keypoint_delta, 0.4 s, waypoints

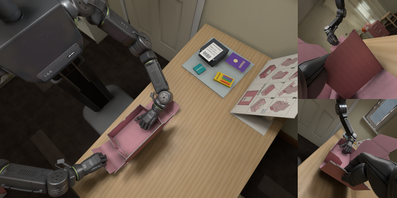R -286 786 12, 17 98 12, 79 -21 58, 0, tips 12 30 104, 17 41 103, 3 42 104, -10 44 102, -23 43 92. L -94 885 185, -24 90 -35, 66 42 63, 0, tips 56 -75 72, 19 -50 97, 4 -47 98, -10 -48 99, -25 -44 85. Base. Camera 1669, -8 93 35, 100 8 0

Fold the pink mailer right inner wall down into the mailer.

R547475538464501472464508473t503521491i500497499m501495498r500498499l500496499 L502513500498500502492496496t500500500i500500500m500495506r500500499l499500500 B500500501
